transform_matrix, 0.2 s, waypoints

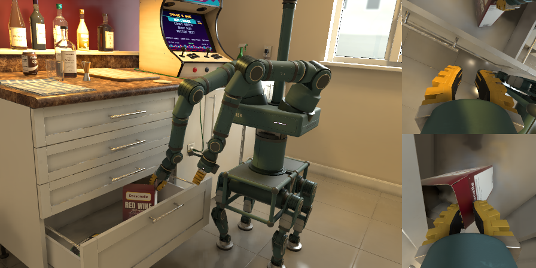R 444 -417 220, 24 -39 -89, -48 75 -46, 11. L 451 -151 342, 9 -36 -93, -95 -30 3, 26. Camera 1549 598 936, -79 -54 -28, -58 81 6
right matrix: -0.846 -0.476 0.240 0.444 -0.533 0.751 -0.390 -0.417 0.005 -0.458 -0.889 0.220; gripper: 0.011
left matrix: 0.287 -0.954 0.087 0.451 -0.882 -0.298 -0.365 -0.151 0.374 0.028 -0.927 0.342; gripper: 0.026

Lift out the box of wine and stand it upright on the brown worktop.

right matrix: -0.885 -0.422 0.194 0.420 -0.465 0.810 -0.357 -0.395 -0.007 -0.407 -0.914 0.225; gripper: 0.003
left matrix: 0.286 -0.954 0.088 0.451 -0.882 -0.298 -0.366 -0.150 0.375 0.028 -0.927 0.343; gripper: 0.024
